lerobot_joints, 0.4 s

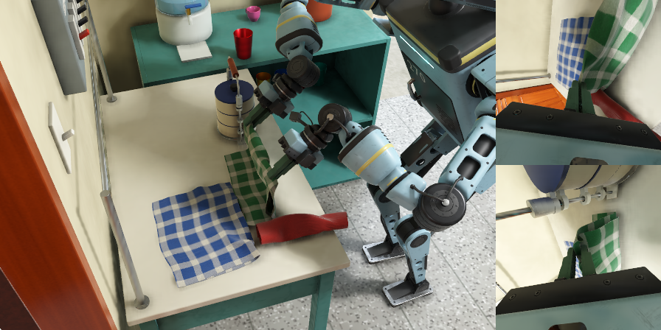R joints 135 18 -118 104 -132 65 13, 621 -60 266, 75 0 -66, -66 0 -75, 12. L joints 87 33 -58 110 26 -88 -31, 624 160 267, 74 1 -67, -67 -1 -74, 2. Torso joints 389. Base. Camera 910 996 1145, -18 -70 -69, -96 28 -3
{"right_j1.pos": 135.2, "right_j2.pos": 18.1, "right_j3.pos": -118.1, "right_j4.pos": 103.5, "right_j5.pos": -132.0, "right_j6.pos": 65.3, "right_j7.pos": 12.8, "right_grip.pos": 11, "left_j1.pos": 86.6, "left_j2.pos": 33.1, "left_j3.pos": -57.7, "left_j4.pos": 110.5, "left_j5.pos": 25.8, "left_j6.pos": -87.5, "left_j7.pos": -30.8, "left_grip.pos": 2, "t1.pos": 389.1, "forward.pos": 0.0, "left.pos": 0.0, "turn_left.pos": 0.0}

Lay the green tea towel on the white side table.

{"right_j1.pos": 133.2, "right_j2.pos": 18.5, "right_j3.pos": -118.4, "right_j4.pos": 107.5, "right_j5.pos": -133.2, "right_j6.pos": 67.4, "right_j7.pos": 15.8, "right_grip.pos": 8, "left_j1.pos": 83.2, "left_j2.pos": 34.7, "left_j3.pos": -58.5, "left_j4.pos": 114.6, "left_j5.pos": 25.4, "left_j6.pos": -89.2, "left_j7.pos": -28.6, "left_grip.pos": 4, "t1.pos": 389.1, "forward.pos": 0.1, "left.pos": -0.1, "turn_left.pos": 0.0}
